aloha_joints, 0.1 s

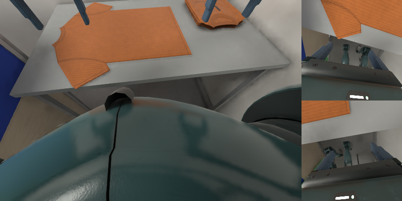R joints -21 132 36 107 -50 86 -143, 392 -283 226, 0 0 -100, 0 -100 0, 110. L joints 121 35 -99 93 -65 98 -123, 456 154 219, 0 0 -100, 0 -100 0, 110. Torso joints 250. Base. Head -11 62. Camera 93 -13 378, 46 -9 -88, -20 -98 0
[2.110, 0.618, -1.733, 1.617, -1.128, 1.706, -2.149, 1.00, -0.363, 2.305, 0.634, 1.873, -0.881, 1.502, -2.497, 1.00, 0.250, 0.000, 0.000, 0.000, -0.198, 1.082]

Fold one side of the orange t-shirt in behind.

[2.113, 0.623, -1.732, 1.625, -1.127, 1.706, -2.146, 1.00, -0.358, 2.305, 0.635, 1.878, -0.880, 1.504, -2.492, 1.00, 0.250, 0.032, -0.008, -0.044, -0.198, 1.082]
